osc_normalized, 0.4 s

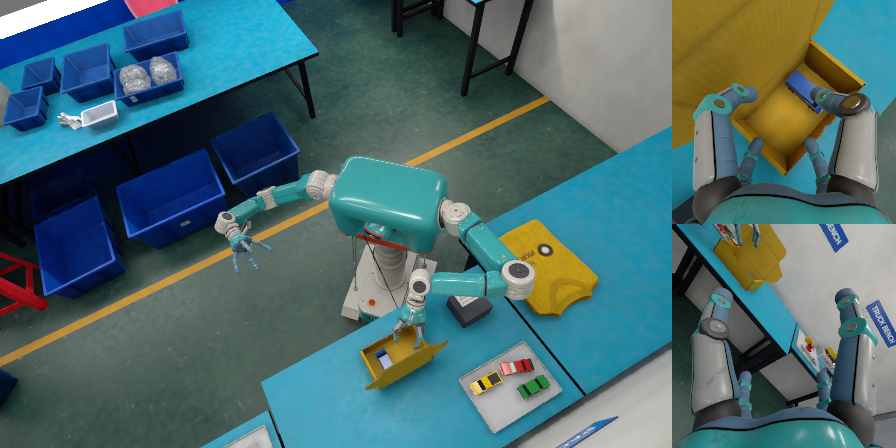R 418 -405 204, 50 86 -7, 86 -50 9, 126, tips 0 -73 123, 72 0 123, 0 72 123, -72 0 123. L 501 214 146, 64 1 -77, 55 -70 45, 77, tips 0 45 123, 45 0 123, 0 -45 123, -45 0 123. Base. Camera 901 278 1522, -46 -28 -84, -35 93 -12

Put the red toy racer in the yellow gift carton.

[0.000, 0.000, 0.000, 0.000, 0.000, 0.000, -1.00, 0.000, 0.000, 0.000, 0.000, 0.000, 0.000, 0.000, 0.000, 0.000, 0.000, 0.000, 0.000, -0.268, 0.255, 0.035, -0.002, 0.018, -0.693, -0.22, 0.000, 0.000, 0.000, 0.000, 0.000, 0.000, 0.000, 0.000, 0.000, 0.000, 0.000, 0.000, 0.000, 0.000, 0.000]
